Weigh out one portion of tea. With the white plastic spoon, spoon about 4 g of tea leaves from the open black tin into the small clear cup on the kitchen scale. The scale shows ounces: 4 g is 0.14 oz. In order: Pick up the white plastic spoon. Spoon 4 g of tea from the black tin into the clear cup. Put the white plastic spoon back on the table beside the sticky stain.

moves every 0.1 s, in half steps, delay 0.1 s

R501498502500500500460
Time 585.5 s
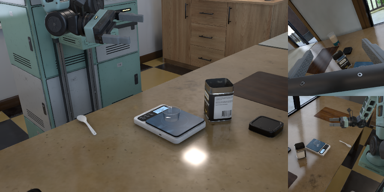C525 R492543456595507469468529410110e426456492

R497502503496496501460
R491506506491490506460
R487512505485484510460
R483516505479478513472
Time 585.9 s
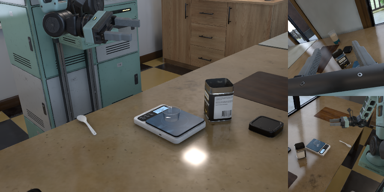C525 R491544457596508474472524407058e425457492

R479520506477474513500
R479520506477472513500
R479520506477472513500
R479520506477474513500
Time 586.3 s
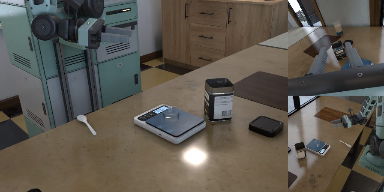C525 R487549457598515491490506401042e423459490

R479520506477474513500
R479522506477474513500
R479522506477474513500
R481522506477474513500
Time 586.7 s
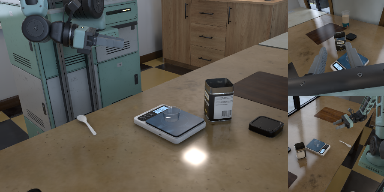C525 R482554458597525507510488401042e422461488

R480522504477472513500
R478522504478474515500
R478524504478474515500
R481524506477474513500
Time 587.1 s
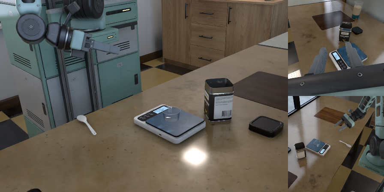C525 R477559459591537521531474409042e423462486

R480524504475472514500
R478524504477474513500
R478524504477474513500
R479526502477474513500
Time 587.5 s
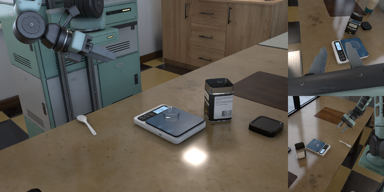C525 R472565459581550531552463423042e425462485

R480524504477474513500
R480526504476474516500
R479524502476474516500
R479524502477474513500
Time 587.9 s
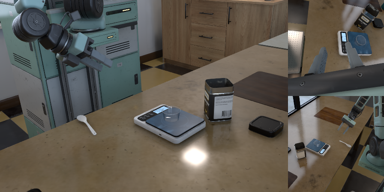C525 R468571459568564536570458442042e427462485

R479526502477472513500
R481526501477472513500
R480524499477474513500
R480526499477474513500
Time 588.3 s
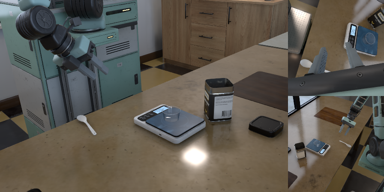C525 R463577459554576536583457465042e430461485

R480526499475474514500
R481524501478474515500
R480524499478474515500
R482526498475474514500
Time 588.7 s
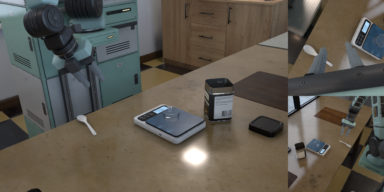C525 R459583458538587532592463490042e433460486

R482526498475474514500
R482526498477474513500
R481526497477474513500
R483526496477474513500
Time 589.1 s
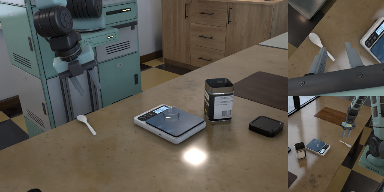C525 R455589457524595522595472515042e436459486

R483524496475474514500
R486524497476474516500
R486524497478474515500
R486524497477474513500
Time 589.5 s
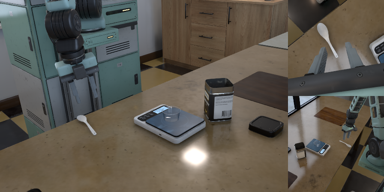C525 R451595456511599508592487537042e440459486

R486520497480478510500
R490514497486484508500
R496508500491490506500
R499502503495496504500
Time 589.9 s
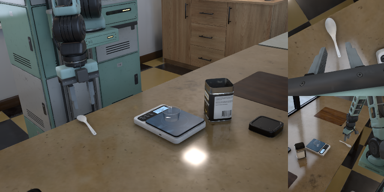C525 R449599455504600497586499551042e443460485

hold
R501498502500500500500
hold
hold
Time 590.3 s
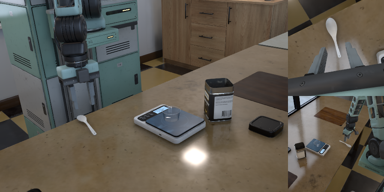C525 R449599455503600495585500552042e445460485

hold
hold
R499498503
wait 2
R501500502500500500479
R504518494
R507540486
R509552484
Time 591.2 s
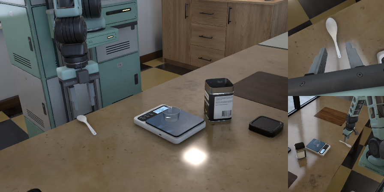C525 R449601454503600496585500552042e445462483

R508554482
R506542487
R504530494
R502514499
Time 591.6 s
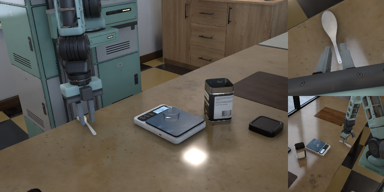C525 R450612450503600496585500552021e446471474

hold
R499498503
hold
R501498502500502500494
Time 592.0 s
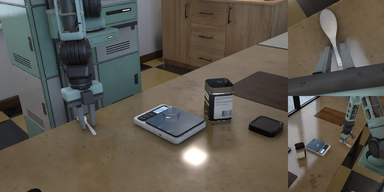C525 R451614450503600496585500552021e446473472

R501498502
hold
hold
hold
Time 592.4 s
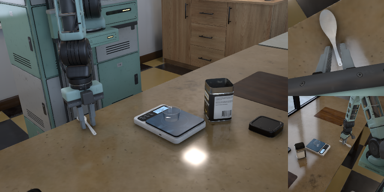C525 R451614450503600496586500551021e446473472

R501498502498500501495
hold
R501498502500500500497
hold
